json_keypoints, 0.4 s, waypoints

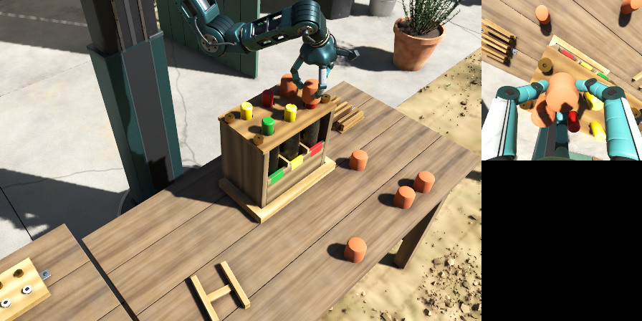R 504 200 341, 0 0 -100, -9 -100 0, 49, tips 0 -32 152, 29 17 152, -29 17 152. Base. Camera 1021 -643 1037, -48 50 -72, 73 69 0
{"arm": {"points": [505.0, 200.4, 460.9, 507.6, 234.3, 340.7, 501.4, 165.3, 341.1], "thumb": [0.0, -32.2, 152.1], "index": [28.7, 16.6, 152.2], "middle": [-29.0, 16.7, 152.1]}, "base": [0.0, 0.0, 0.000]}

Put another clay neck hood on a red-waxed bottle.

{"arm": {"points": [504.8, 200.5, 436.3, 507.0, 227.2, 316.2, 502.2, 172.9, 316.4], "thumb": [0.0, -21.7, 149.0], "index": [11.7, 10.6, 146.2], "middle": [-13.0, 11.7, 147.1]}, "base": [0.2, 0.0, 0.001]}
